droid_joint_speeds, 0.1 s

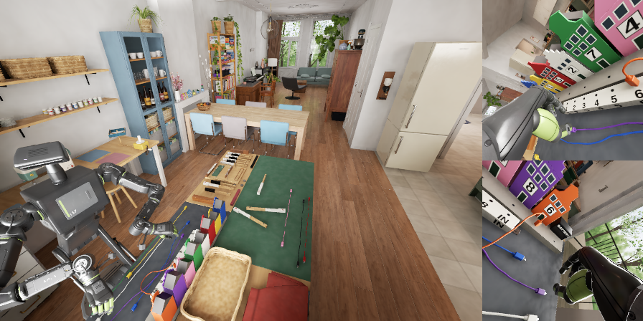R joints 60 45 -71 107 25 -87 58, 540 -245 110, 6 -30 -95, 99 -8 9, 11, tips 15 28 124, 16 65 125, 6 43 74, -10 41 66, -22 39 60. L joints 62 20 -76 91 13 -115 84, 540 168 103, 1 37 -93, -79 -56 -24, 12, tips 15 -28 125, 15 -66 125, 6 -44 74, -10 -41 66, -21 -39 59. Torso joints 437. Base. Camera 1247 -374 1077, -37 78 -51, 91 42 -2

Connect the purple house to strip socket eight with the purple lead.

[0.10, -0.23, -0.40, -0.10, -0.41, -0.41, -0.43, 0.89, 0.000, 0.000, 0.000, 0.000, 0.000, 0.000, 0.000, 0.000, 0.000, 0.000, 0.000, 0.000, 0.000, 0.000, 0.000, 0.15, 0.14, -0.32, 0.02, 0.12, 0.04, -0.84, 0.88, 0.000, 0.000, 0.000, 0.000, 0.000, 0.000, 0.000, 0.000, 0.000, 0.000, 0.000, 0.000, 0.000, 0.000, 0.000, 0.000, 0.000, 0.000, 0.00]
